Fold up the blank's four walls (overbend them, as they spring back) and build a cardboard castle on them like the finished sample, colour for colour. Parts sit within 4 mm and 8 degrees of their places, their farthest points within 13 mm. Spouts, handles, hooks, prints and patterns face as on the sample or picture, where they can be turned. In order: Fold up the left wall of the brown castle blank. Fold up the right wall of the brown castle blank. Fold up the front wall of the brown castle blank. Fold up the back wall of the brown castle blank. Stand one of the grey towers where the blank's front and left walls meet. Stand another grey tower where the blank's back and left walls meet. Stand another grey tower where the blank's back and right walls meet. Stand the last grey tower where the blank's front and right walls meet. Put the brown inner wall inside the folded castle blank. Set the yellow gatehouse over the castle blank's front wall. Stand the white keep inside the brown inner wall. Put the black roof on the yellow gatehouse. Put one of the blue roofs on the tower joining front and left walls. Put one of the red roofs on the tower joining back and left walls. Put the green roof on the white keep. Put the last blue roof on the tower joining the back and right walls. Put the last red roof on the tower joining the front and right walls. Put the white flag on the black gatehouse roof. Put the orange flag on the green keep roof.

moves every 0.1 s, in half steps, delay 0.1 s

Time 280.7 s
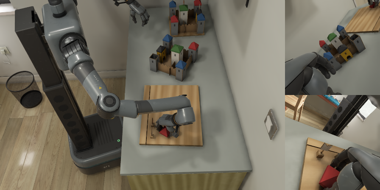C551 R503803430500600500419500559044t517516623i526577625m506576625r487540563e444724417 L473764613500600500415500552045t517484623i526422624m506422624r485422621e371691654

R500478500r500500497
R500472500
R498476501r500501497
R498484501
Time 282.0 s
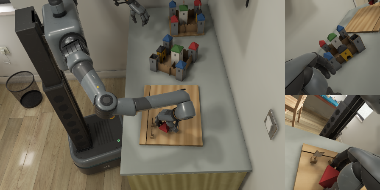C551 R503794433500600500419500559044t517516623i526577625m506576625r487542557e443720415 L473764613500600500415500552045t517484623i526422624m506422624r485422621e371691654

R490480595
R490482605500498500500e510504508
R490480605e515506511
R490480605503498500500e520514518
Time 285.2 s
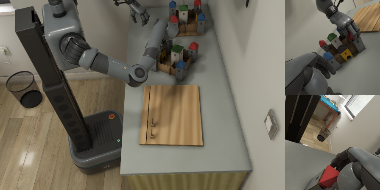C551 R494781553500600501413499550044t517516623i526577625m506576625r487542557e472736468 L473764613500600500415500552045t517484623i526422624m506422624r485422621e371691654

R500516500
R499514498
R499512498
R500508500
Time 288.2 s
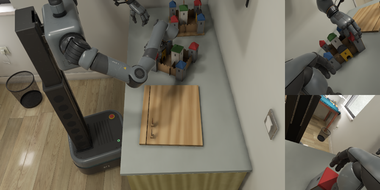C551 R494778551500600501413499550062t517507624i527586625m506586625r487540566e472735466 L473764614500600500415500552045t517484623i526422624m506422624r485422621e371691654

R496462425500492500500t500512500i499488500m500488500
R496482403500492500500t500511500i499488500m500488500
R496500393498490501500t500510500i499488500m500488500
R495508389498488501500t500509500i499495500m500495500
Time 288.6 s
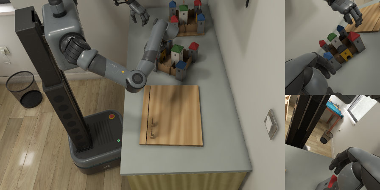C551 R493771537500600502411499546040t517518624i526574625m506574625r487540566e470733455 L473764614500600500415500552045t517484623i526422624m506422624r485422621e371691654

R494510387498488501500t500503500i500495500m500495500
R494512390498490501500t500504500
R496512390498490501500t500502499m500498499e465470425
R495510389498488501500t501507499i500496499m500496499r500500499e467448425
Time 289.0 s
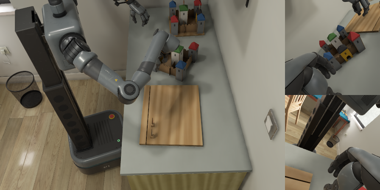C551 R491773514500600501408499539025t517525624i525567625m506567625r487540566e463731438 L473764614500600500415500552045t517484623i526422624m506422624r485422621e371691654

R494510387498488501500t500501500i500499500m500499500r500500501e464444430
R494512390498490501500t500504499i500498499m500498499r500500499e460452440
R495512391498490501500t500499500i500502500m500501500r500500501
R496510390500488500500
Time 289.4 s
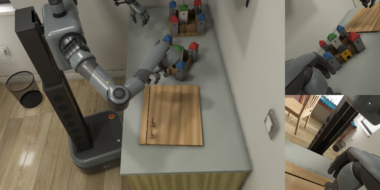C551 R490775490499600501405499531018t517529623i525564624m506564624r487540566e454721423 L473764613500600500415500552045t517484623i526422624m506422624r485422621e371691654

R495510389498488501500
R494510390497490500500m500501501
R494510390497490500500
R494510390498488501500
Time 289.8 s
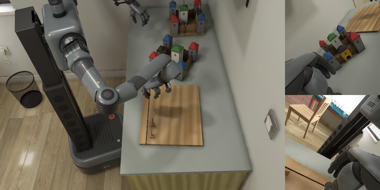C551 R488777463500600501403500522020t517529623i525566624m506566625r487540567e442709412 L473764613500600500415500552045t517484623i526422624m506422624r485422621e371691654

R495510391498488501500
R496510390497490500500
R496512393497490500500
R496512403500490500500
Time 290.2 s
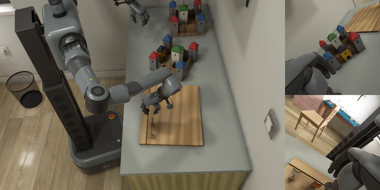C551 R487779442499600500401499515021t517529623i525566624m506566625r487540567e438702409 L473764614500600500415500552045t517484623i526422624m506422624r485422621e371691654

R495512423500492500500
R498514455
R499516481497498500500
hold
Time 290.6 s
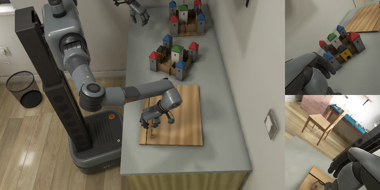C551 R486782425499600500400499510021t517529623i525566624m506566625r487540567e435698408 L473764613500600500415500552045t517484623i526422624m506422624r485422621e371691654

R500504500
hold
hold
R500506500
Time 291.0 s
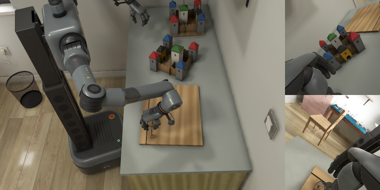C551 R486783425499600499400500510021t517529623i525566624m506566625r487540567e435699408 L473764614500600500415500552045t517484623i526422624m506422624r485422621e371691654

R500516500t500501501i500498501m500497500
R498528501t500501500i500499500m500498499
R498538501t500506499i500497499m500496499r500500498
R500540500t500501500i500498500m500499500r500500499
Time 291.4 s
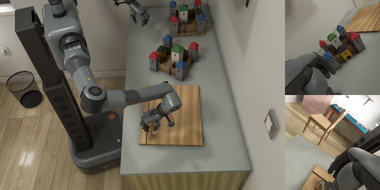C551 R485788425499600499400499510018t517530623i525564625m506564624r487540567e435701408 L473764614500600500415500552045t517484623i526422624m506422624r485422621e371691654

R502536499t500501500i500498500m500498500r500500501
R500528500i500501500m500499500r500500501
R498520501t500506499i500498499m500497499r500500499
Rt499500500i500499500m500501500r500500499
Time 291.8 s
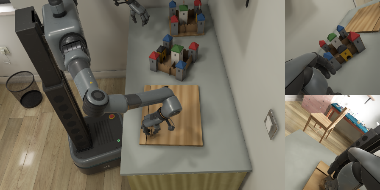C551 R486795425499600499400499510013t517532623i525563624m506561624r487540566e436708409 L473764613500600500415500552045t517484623i526422624m506422624r485422621e371691654

R500502500t500503499i500498500m500499500
R500500500t501506498i500496499m500497499r500500497
Rt500499500i500501500m500501500r500500501
Rt500501500i500499500m500499500r500500501
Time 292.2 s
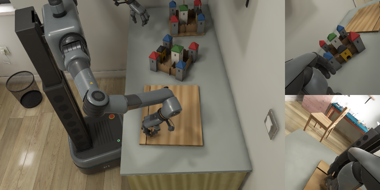C551 R486796425499600499400500510006t517537622i525560624m506559623r487540564e436708409 L473764614500600500415500552045t517484623i526422624m506422624r485422621e371691654

Rt500504499i500498499m500498499r500501498
Rt500501501i500497501m500497501r500500501
Rm500497501
Rt499499502i500498501m500497501
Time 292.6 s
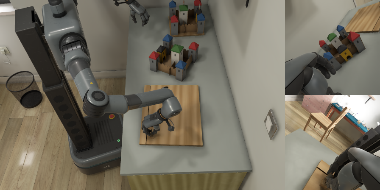C551 R486796425499600499400499510005t517537623i525559625m506558624r487540566e436708409 L473764613500600500415500552045t517484623i526422624m506422624r485422621e371691654

Rt500502501i499495500m500495500
Rt500504500i499494500m500495500
Rt500502500i500496500m500498500
Rt501505498i500499499m500499499r500500499
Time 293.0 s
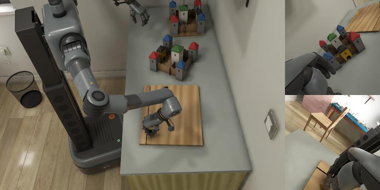C551 R486796425499600499400499510001t517537624i524555626m506554625r487540567e436708409 L473764613500600500415500552045t517484623i526422624m506422624r485422621e371691654

Rt501508497i500498498m500498498r500500497
R500498500e503490500
R500490500t500508498i500495499m500496499r500500497
R500478500r500500497
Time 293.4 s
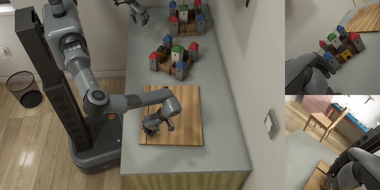C551 R486795425499600499400499510000t517538623i524556625m506554625r487540564e436707409 L473764613500600500415500552045t517484623i526422624m506422624r485422621e371691654

R500470500r500500497
R500468500
R500474500t501508498r500501497
R500486500
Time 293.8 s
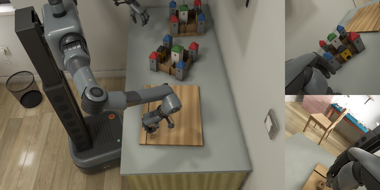C551 R486789425500600499400500509000t516538624i524555625m506554625r487540561e435703408 L473764614500600500415500552045t517484623i526422624m506422624r485422621e371691654

hold
Rm500496498r500501499
hold
hold
R500488500
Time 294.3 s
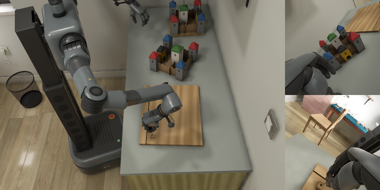C551 R486788425499600499400500510000t516538624i524555625m506554625r487542558e435702408 L473764613500600500415500552045t517484623i526422624m506422624r485422621e371691654

R500474503
R500458510
R502448523500502500500
R507448551501506502500
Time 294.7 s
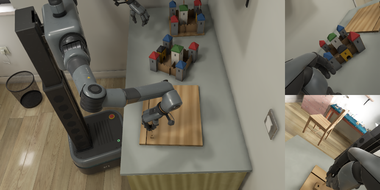C551 R486783426500600499400500509000t516538624i524555625m506554625r487542558e435698408 L473764613500600500415500552045t517484623i526422624m506422624r485422621e371691654

R509456579501508502500
R512470597501508502500
R513482606501508502500
R512488608501510502500
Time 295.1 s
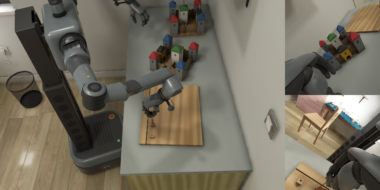C551 R488774444499600500401499515000t516538624i524555625m506554625r487542558e439702410 L473764613500600500415500552045t517484623i526422624m506422624r485422621e371691654

R514488610501510502500
R514488610501508502500e546540531
R512490608501508502500e554524538
R514488610503510500500
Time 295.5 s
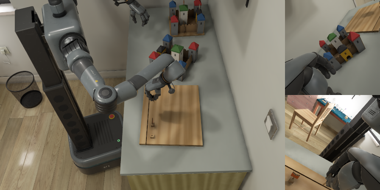C551 R491771465498600500402498521000t516538624i524555625m506554625r487542558e447710415 L473764613500600500415500552045t517484623i526422624m506422624r485422621e371691654

R514488610503510500500
R512490608501510502500
R512488608500510500500
R512488608502510499500
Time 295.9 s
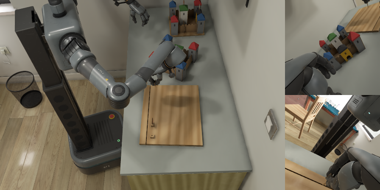C551 R494769488497600500404497528000t516538624i524555625m506554625r487542558e458717425 L473764613500600500415500552045t517484623i526422624m506422624r485422621e371691654

R512488608503510500500
R512488608503510500500
R512488608501508502500
R512488608501508502500
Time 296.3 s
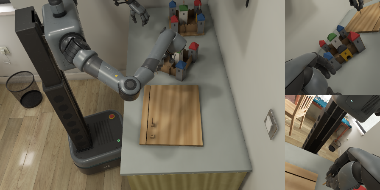C551 R498766515496600501407496535000t516538624i524555625m506554625r487542558e470724444 L473764614500600500415500552045t517484623i526422624m506422624r485422621e371691654

R514488610502510499500e535500581
R512488608502510499500e530494581
R512488608501510502500
R514488610503510500500
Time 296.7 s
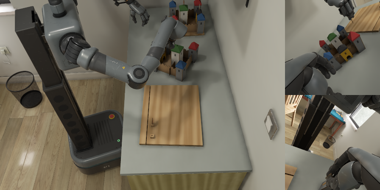C551 R500764535495600501409495541000t516538624i524555625m506554625r487542558e476724458 L473764614500600500415500552045t517484623i526422624m506422624r485422621e371691654

R512488608502510499500
R514488607502510499500
R512492604502508499500
R510508581502506499500
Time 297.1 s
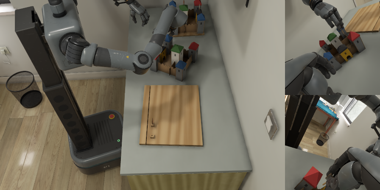C551 R503762559494600502412494547000t516538624i524555625m506554625r487542558e479722479 L473764614500600500415500552045t517484623i526422624m506422624r485422621e371691654

R506524554502506499500
R506530525
R503524508
R503514500
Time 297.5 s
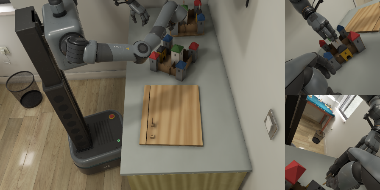C551 R505765572495600502414494550000t516538624i524555625m506554625r487542558e478720492 L473764614500600500415500552045t517484623i526422624m506422624r485422621e371691654

hold
hold
hold
R500504497500496503500
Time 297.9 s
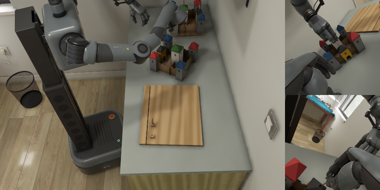C551 R505767572495600502414495550000t516538624i524555625m506554625r487542558e478721493 L473764614500600500415500552045t517484623i526422624m506422624r485422621e371691654

R502510496501494504500
R502514499501494502500
R502516499
R499518498
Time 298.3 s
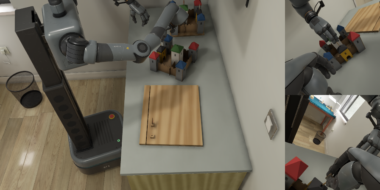C551 R505770572493600502412493547000t516538624i524555625m506554625r487542558e477721495 L473764614500600500415500552045t517484623i526422624m506422624r485422621e371691654

R499518498
R500514500
R500514500
R500512500
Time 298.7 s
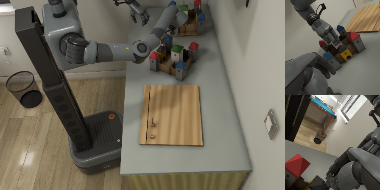C551 R505772572494600502412493547000t516538624i524555625m506554625r487542558e477722495 L473764613500600500415500552045t517484623i526422624m506422624r485422621e371691654

R500512500
R500512500
R500510500
hold
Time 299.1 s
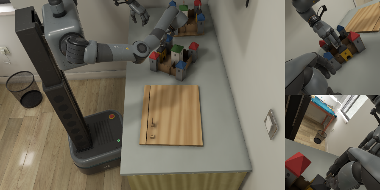C551 R505775572493600502412493547000t516538624i524555625m506554625r487542558e476723495 L473764614500600500415500552045t517484623i526422624m506422624r485422621e371691654

hold
Rt501506498i500497498m500497498
Rt500502500i500499500m500499500
Rt500499500i500501500m500501500
Rt500499500i500501500m500501500
Rt500498500i500502500m500502500
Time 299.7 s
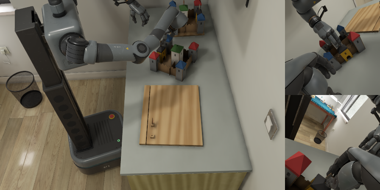C551 R505775572494600502412493547001t516537624i524556626m506554625r487542558e476723496 L473764614500600500415500552045t517484623i526422624m506422624r485422621e371691654

Rt500498500i500503500m500503500
Rt500495500i501506500m500506500r500500501
R499500498m500506500r500499505
Rr500498506
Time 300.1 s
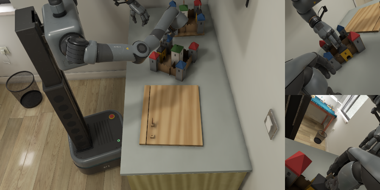C551 R505775572494600502412493547008t516534624i525559625m506558625r487542558e476723496 L473764614500600500415500552045t517484623i526422624m506422624r485422621e371691654

Rr500499505
Rt500500499i500500499r500500504
hold
R500498500t500499500i500501500m500501500
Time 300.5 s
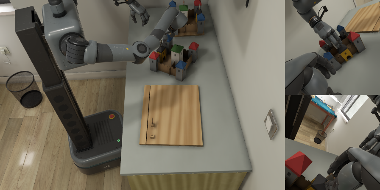C551 R505776572494600502412493547014t516532624i525562625m506562625r487540565e476723495 L473764614500600500415500552045t517484623i526422624m506422624r485422621e371691654

R500490500t500498500
R500478497i500501500
R499466488500498500500e511486480
R497458478t500498500i500502500m500502500
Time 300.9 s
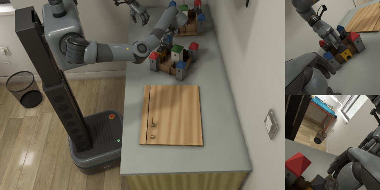C551 R505772571494600502412493547016t516530624i525563625m506563625r487541566e477722493 L473764614500600500415500552045t517484623i526422624m506422624r485422621e371691654

R494464453503496500500
R490476426504494499500
R488494406506492498500
R488506399506492498500
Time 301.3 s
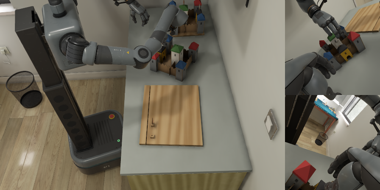C551 R504766562494600504411493544020t516529624i525565625m506565625r487541566e479723483 L473764614500600500415500552045t517484623i526422624m506422624r485422621e371691654

R487514394504490499500
R487516397504490499500e481508406
R487514397504490499500
R487514394504490499500
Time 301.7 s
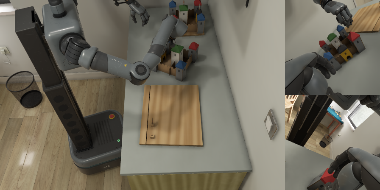C551 R501768541496600508408493538020t516528624i525565625m506565625r487541566e475727461 L473764613500600500415500552045t517484623i526422624m506422624r485422621e371691654

R486514393504490499500
R487516394503492498500
R487514397503492498500
R487514397505490497500
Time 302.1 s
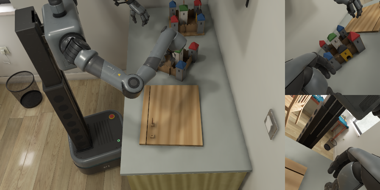C551 R497772515497599512405494531020t516528624i525565625m506565625r487541566e465726438 L473764613500600500415500552045t517484623i526422624m506422624r485422621e371691654

R487514397505490497500e454476427
R487514397504492499500e456468433
R488514396504492499500
R488514396503490498500
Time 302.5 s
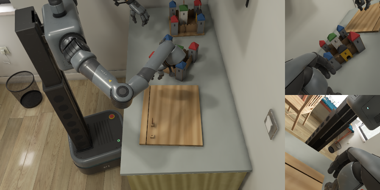C551 R495774496498599515403495525020t516528624i525565625m506565625r487541566e458722426 L473764613500600500415500552045t517484623i526422624m506422624r485422621e371691654

R487514397503490498500
R487514397505492497500
R487514397505492497500
R486514395503490498500
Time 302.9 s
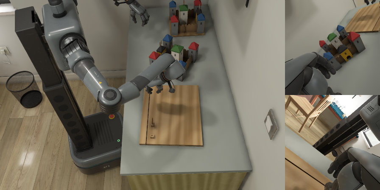C551 R491777471500598520402496518020t516528624i525565625m506565625r487541566e444712413 L473764614500600500415500552045t517484623i526422624m506422624r485422621e371691654

R487514397503490498500
R488514399502492496500e465446478
R490514412502492496500e477454484
R491514428503494498500
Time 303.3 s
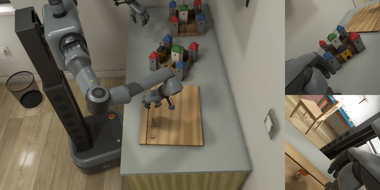C551 R488780452501597522401498512020t516528624i525565625m506565625r487541566e438704409 L473764613500600500415500552045t517484623i526422624m506422624r485422621e371691654

R493516459502496499500
R497518482
hold
R500504500
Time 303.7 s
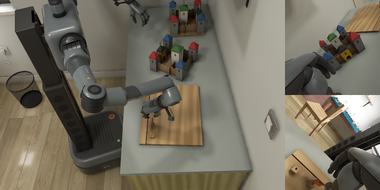C551 R487784442501597524400499509020t516528624i525565625m506565625r487541566e436701408 L473764613500600500415500552045t517484623i526422624m506422624r485422621e371691654

hold
hold
hold
R500506500
R501516502t501501500i500499500m500499500
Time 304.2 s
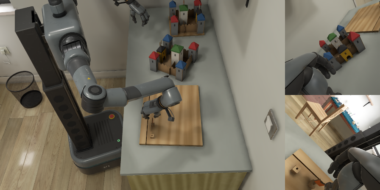C551 R487784442501597524400499509020t516528624i525565625m506565625r487541566e436701408 L473764613500600500415500552045t517484623i526422624m506422624r485422621e371691654

R500528503t501505499i500497499m500497499
R501536502t500502500i500498500m500498500
R500540500t500503499m500498499
R500536500t500500501i500499500m500498500
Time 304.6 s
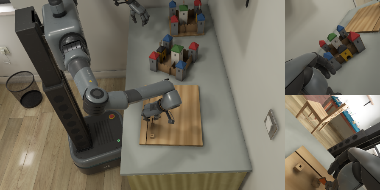C551 R487790442501597524400499509015t517531623i525563625m506563625r487541566e436705409 L473764614500600500415500552045t517484623i526422624m506422624r485422621e371691654

R500528500t500501500
R500520500t500505499i500497499m500497499r500500498
R498510501t500501500i500499500m500499500r500499500
Rt500504499i500498500m500498499r500500499
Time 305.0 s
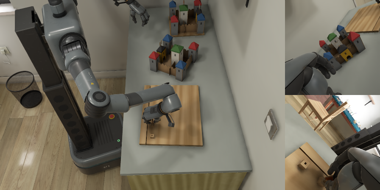C551 R487796442501597524400499509010t517534623i525561624m506560624r487541565e437710409 L473764613500600500415500552045t517484623i526422624m506422624r485422621e371691654

R500500500t500499500i500501500m500501500r500500501
Rt500498500i500500501r500500501
Rt500500501i500498501m500499501
Rt500502501i500496500m500496501
Rt500504500i499493499
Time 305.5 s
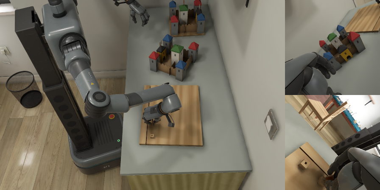C551 R487796442501597523400499509010t517534623i525560625m506560624r487540566e437710409 L473764613500600500415500552045t517484623i526422624m506422624r485422621e371691654

Rt500505500i499494500m500495500
Rt500505500i500495500m500494500
Rt500500499i500498500m500499500
Rt501504498i500498498m500499498r500500499
